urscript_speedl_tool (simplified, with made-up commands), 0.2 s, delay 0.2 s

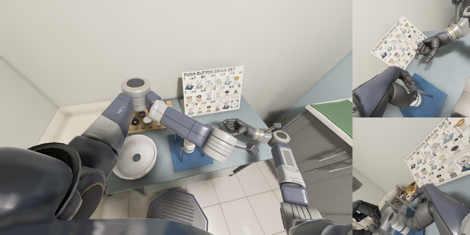R 245 509 324, -97 14 -21, -21 0 98, 27, tips 15 17 124, 15 76 125, 6 44 74, -10 41 66, -21 39 60. L 144 477 235, 0 100 0, -23 0 -97, 12, tips 17 -35 123, 24 -63 125, 6 -62 124, -10 -43 56, -22 -41 51. Base. Head 13 52. Camera 663, 0 79 62, 100 0 0

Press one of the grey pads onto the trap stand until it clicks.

right: speedl(in_tool([0.002, -0.001, 0.002, 0.00, 0.00, 0.00]), a=5)
right: rq_move(180)
right: set_thumb([0.000, 0.000, 0.000])
right: set_index([0.000, 0.000, 0.000])
right: set_middle([0.000, 0.000, 0.000])
right: set_ring([0.000, 0.000, 0.000])
right: set_little([0.000, 0.000, 0.000])
left: speedl(in_tool([-0.003, -0.001, 0.023, 0.00, 0.00, 0.00]), a=5)
left: rq_move(255)
left: set_thumb([0.000, 0.000, 0.000])
left: set_index([0.000, 0.000, 0.000])
left: set_middle([0.000, 0.000, 0.000])
left: set_ring([0.000, 0.000, 0.000])
left: set_little([0.000, 0.000, 0.000])
set_base([0.000, 0.000, 0.00])
set_head([0.00, 0.00])
